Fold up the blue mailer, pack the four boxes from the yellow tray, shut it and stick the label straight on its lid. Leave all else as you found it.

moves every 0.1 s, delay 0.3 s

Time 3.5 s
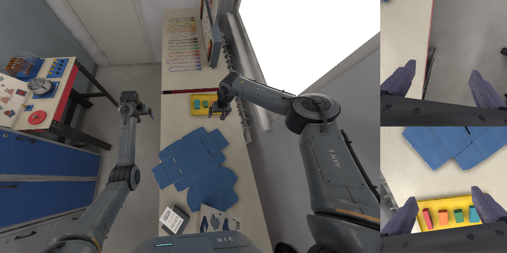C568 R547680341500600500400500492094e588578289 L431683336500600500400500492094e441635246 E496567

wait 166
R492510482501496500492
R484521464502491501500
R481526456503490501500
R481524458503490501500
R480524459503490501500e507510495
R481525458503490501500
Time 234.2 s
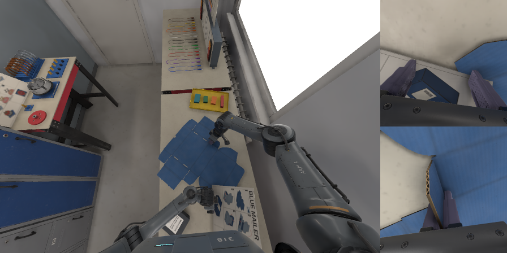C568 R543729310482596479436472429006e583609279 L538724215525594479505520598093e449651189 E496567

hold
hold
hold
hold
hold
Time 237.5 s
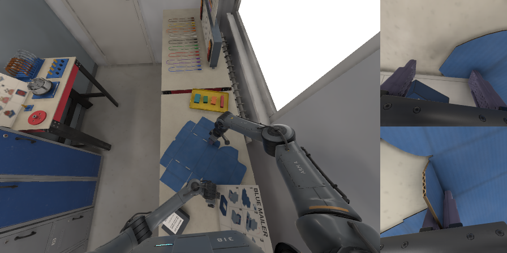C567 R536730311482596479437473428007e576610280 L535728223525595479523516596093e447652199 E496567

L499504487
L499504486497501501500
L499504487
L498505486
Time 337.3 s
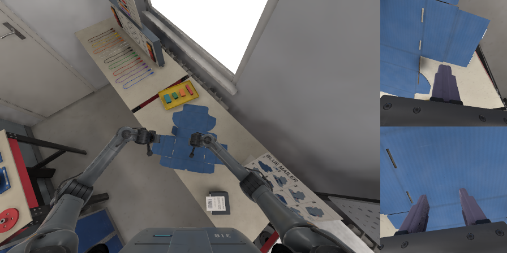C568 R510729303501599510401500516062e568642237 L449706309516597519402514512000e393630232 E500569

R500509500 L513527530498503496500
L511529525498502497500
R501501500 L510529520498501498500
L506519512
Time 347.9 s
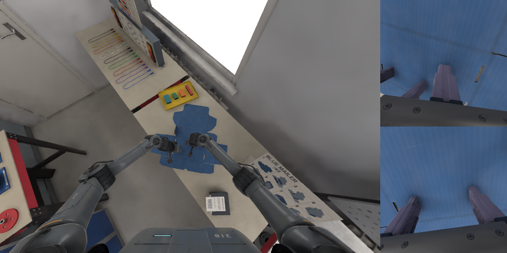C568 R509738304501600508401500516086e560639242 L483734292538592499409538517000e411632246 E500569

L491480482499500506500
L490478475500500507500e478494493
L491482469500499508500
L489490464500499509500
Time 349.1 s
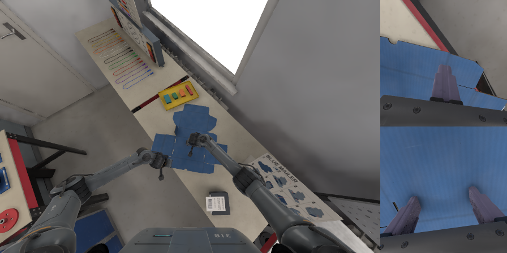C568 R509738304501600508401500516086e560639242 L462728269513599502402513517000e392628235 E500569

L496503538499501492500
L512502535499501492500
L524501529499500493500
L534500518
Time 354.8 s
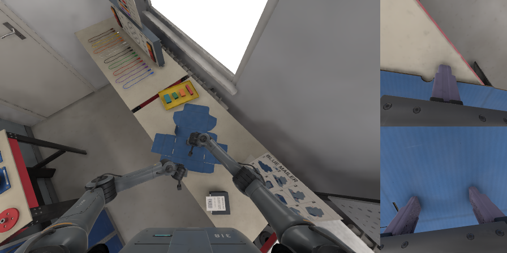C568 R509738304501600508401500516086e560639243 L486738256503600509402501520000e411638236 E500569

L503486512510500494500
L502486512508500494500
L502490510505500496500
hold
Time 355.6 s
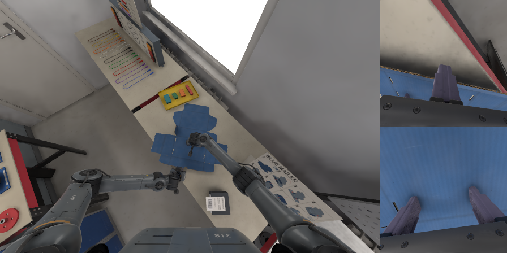C568 R509738304501600508401500517086e560639243 L486731259517593532403510522000e401630242 E500569

L484514493486499505500
L489508500
L493502506500500499500e497497505
L496497508506501495500
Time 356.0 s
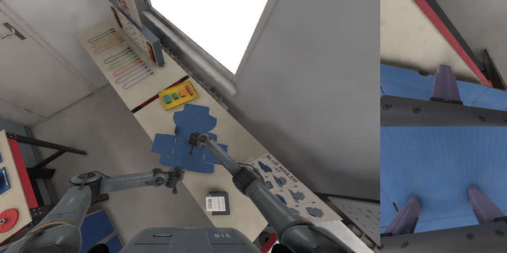C568 R509738304501600507401500517086e560639243 L482736257513597520403509520000e401632238 E500569

L497493507509501492500
L496488512510501491500
L496486518508501492500
L496485523503501493500
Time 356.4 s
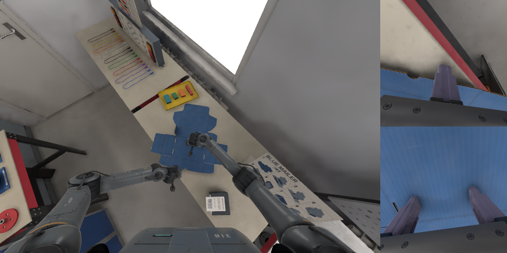C568 R509738304501600507401500517086e560639243 L480737258514598517403511521000e399631239 E500569

L498485526498501494500
L498485529493501494500e496487516
L500486529488501494500
L502488530487501496500
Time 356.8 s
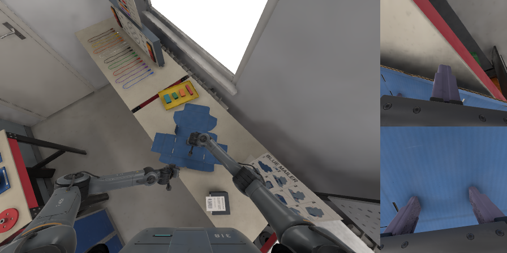C568 R509738304501600508401500517086e560639243 L478732263526593524405520525000e392626239 E500569

L504491529487501497500
L505496529489500497500
L508500529493499497500
L508507525496500498500
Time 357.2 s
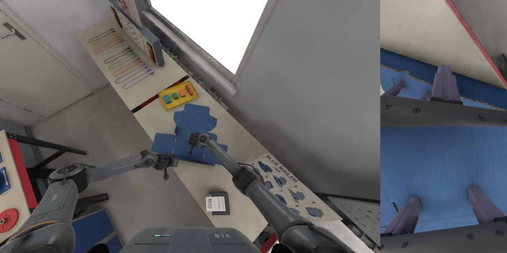C568 R509738304501600508401500517086e560639243 L479726275534594509408531523000e393622246 E500569

L506512520499500499500
L504514514
L503513510
L503513509
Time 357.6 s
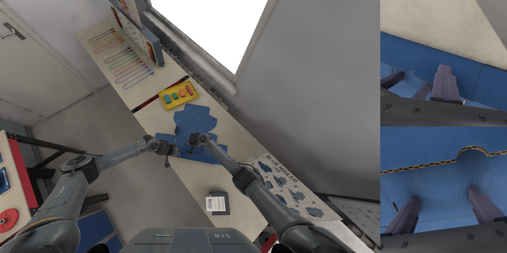C568 R509738304501600508401500517086e560639243 L482726286538593497409537519000e401622254 E500569

L503515508
L502515508
L502516508
L502515507
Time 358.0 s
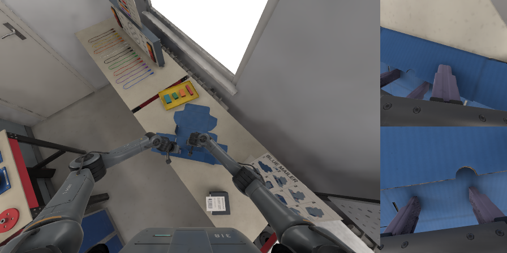C568 R509738304501600508401500517086e560639243 L482730290538592496410538519000e406623256 E500569

L502514506
hold
L501505502e505499504
L497494495501499503500
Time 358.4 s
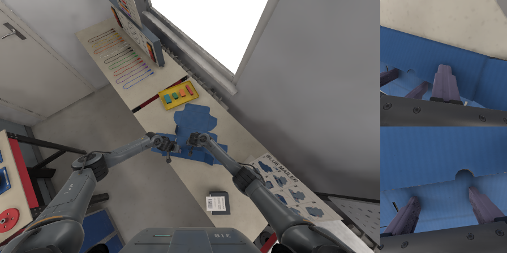C568 R509738304501600508401500517086e560639243 L483731291539592497410539520000e407624256 E500569

L493484486500499506500
L490481477500500508500
L488483469501500509500
L487490464501500509500
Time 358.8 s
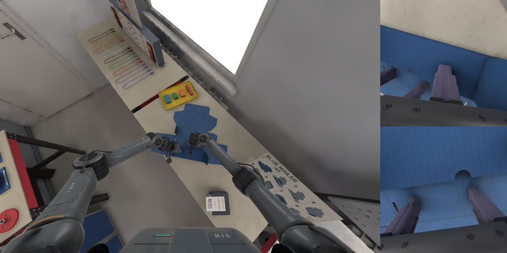C568 R509738304501600508401500517086e560639243 L482732291537593498409537519000e407623257 E500569

L483498462501499509500
L475506467501499508500e485498490
L467511476501500507500
L462512487501500506500
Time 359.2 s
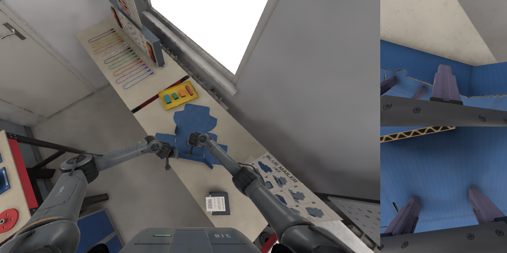C568 R509738304501600507401500517086e560639243 L477724280525597499405524519000e399621253 E500569

L461512496500500504500
L466509512499500500500
L473505526499500496500
L485503535499500493500
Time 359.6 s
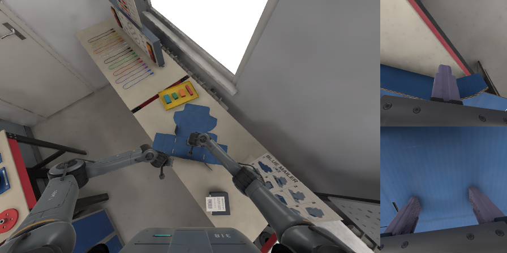C568 R509738304501600508401500517086e560639243 L464727270514599502403514519000e392619249 E500569

L496504538498501492500e509497514
L512502536498501492500e519501519
L525500530499500493500e524504518
L535501517e526507515
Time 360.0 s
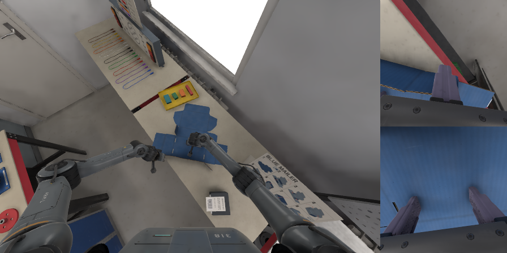C568 R509738304501600508401500517086e560639243 L453730281519598500403518518000e388616249 E500569

L539501505
L537502492
L531503484
L524505477
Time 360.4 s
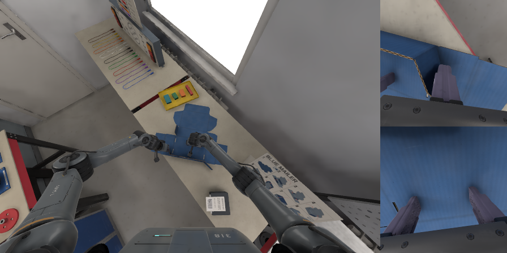C568 R509738304501600507401500517086e560639243 L462731294528596498406528519000e398618256 E500569

L516505476
L508504484
hold
hold
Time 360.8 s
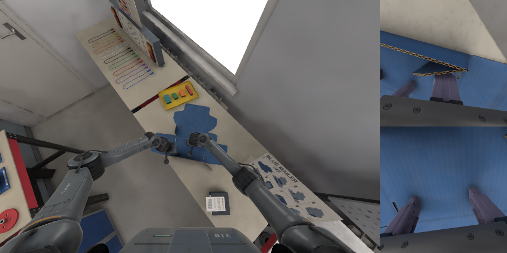C568 R509738304501600507401500517086e560639243 L476732289528596498406527519000e405622256 E500569

hold
L496499507499501502500
L494497520500502503500
L493496532501501503500e514492518
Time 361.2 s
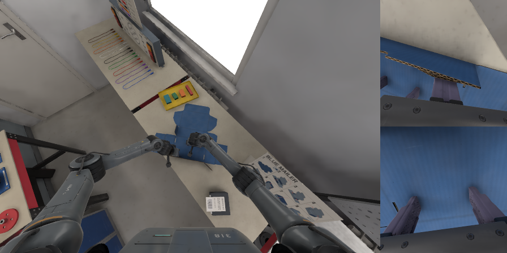C568 R509738304501600507401500517086e560639243 L478732286528596499406527519000e405623255 E500569

R503513491500499500460 L493498533500500503540
R509501490500500503460 L499498534501500504540
R515487488500501506460e530507483 L505499530503500506540
R520474490501502507500 L513501517503500508540
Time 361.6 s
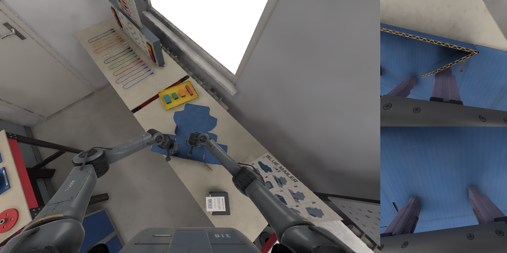C568 R509738304501600508401500517086e560639243 L476731297524597499405524520000e409621260 E500569

R519469491501501507460 L517503506503499509540
R519471479499500505460 L517505498503499510540
R521474467498500503460 L517507495503500509540
R522475463499500502460 L513508498502500507540
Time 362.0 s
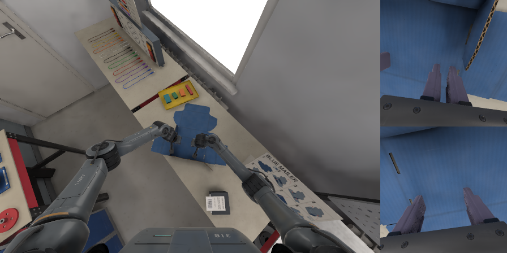C568 R515730300493599509402492519061e570642236 L480730308515599503403514521022e420620266 E500569

R520477461499500501460e512505461 L508511499501499505528
R513485457498500500465e510503462 L503512499
R506492453e510501462 L501511500
R502497449499500498500e514498462 L499508500
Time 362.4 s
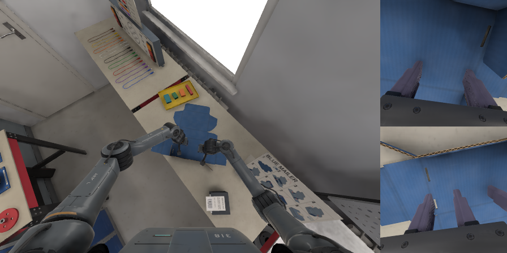C568 R524718286488599508403487519028e579645220 L486734306503600506402501520079e432621267 E500569

R500500450e520494468 L500507499
R500510462499500499500e526491485 L500506500
R501522477499500499500 L500507500
R502533490 L500510500
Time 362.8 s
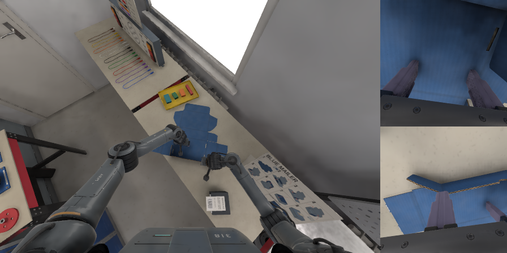C568 R526714265490599506402489519000e584646203 L487737306501600506402500520086e437623266 E500569

R504537499 L500512500
R516525509501500503500
R527510518501500505500
R529502524501500506500e515493507
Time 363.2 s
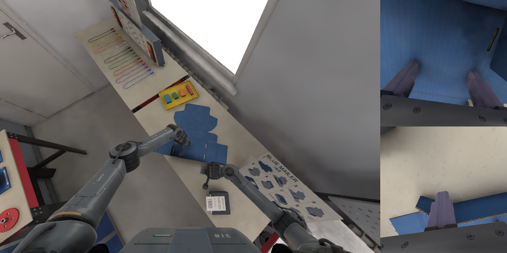C568 R526725256491599505402490519000e594642201 L487738306501600505402500520086e438623266 E500569

R523501529502500507500
R513501534502500507500
R502501535501500507500
R489500533501500506500
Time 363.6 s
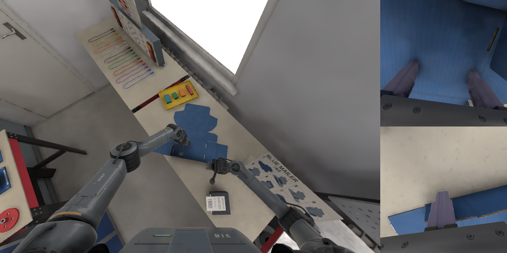C568 R536730265484598507403483519000e600640205 L487738306501600505402500520086e439623266 E500569

R480499529501500503500
R470499521
R467500512
R469502501500500500500
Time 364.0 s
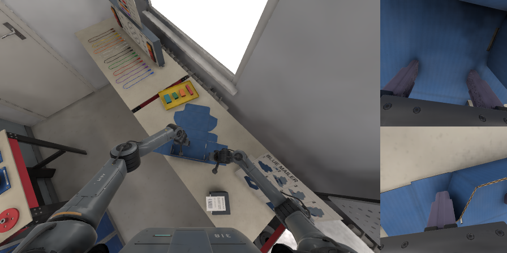C568 R535731279475596509405473518000e598640212 L487738306501600505402500520086e439623266 E500569

R473503493
R478504489
R482504487
R490502491
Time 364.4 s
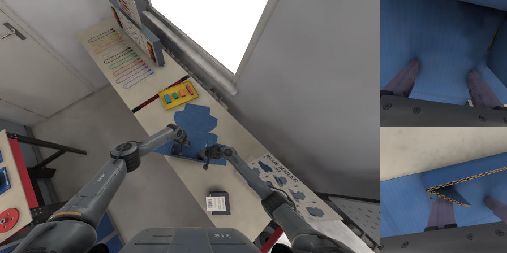C568 R521731283474596509405473518000e588643219 L487738306501600505402500520086e439623266 E500569

hold
hold
R503500501
R508498511500500498500e501498510
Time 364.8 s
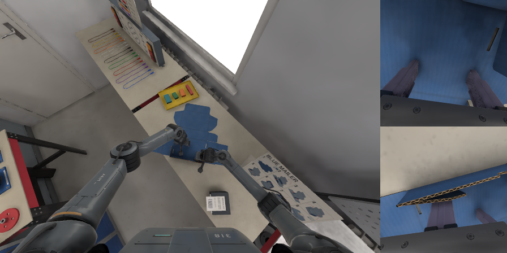C568 R515733279474596509405473518000e584644217 L487738306501600505402500520086e439623266 E500569

R514495523500500496500
R516495534500500496500
R516497537501500497500
R521496537502500496500
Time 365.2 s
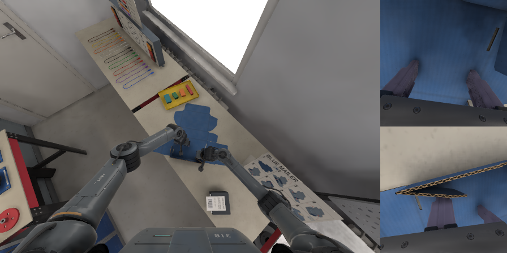C568 R517732283476597509405475518000e585644219 L487738306501600505402500520086e439623266 E500569

R529496533502500495500
R540496526501501494500
R548496520501501494500
R551497518501501494500e519490510
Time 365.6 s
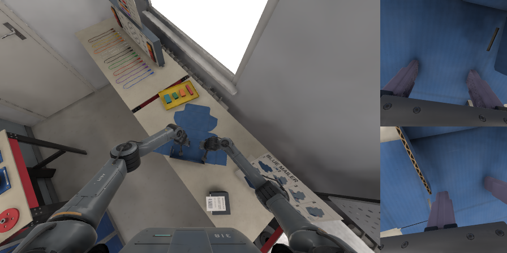C568 R525730298482598511404480517000e583642229 L487738306501600505402500520086e439623266 E500569

R550499519500501493500
R547502522500500493500
R542504523499500495500
R527502515
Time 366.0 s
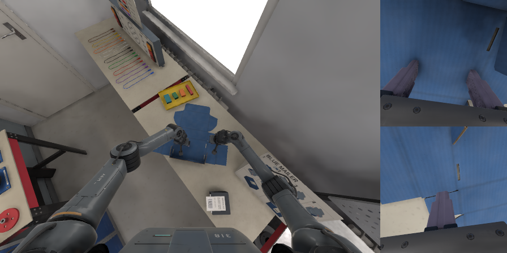C568 R546729308491599512402489519000e589639234 L487738306501600505402500520086e439623266 E500569

R509500505500500499500
hold
hold
R499508499497500499500 L500511498
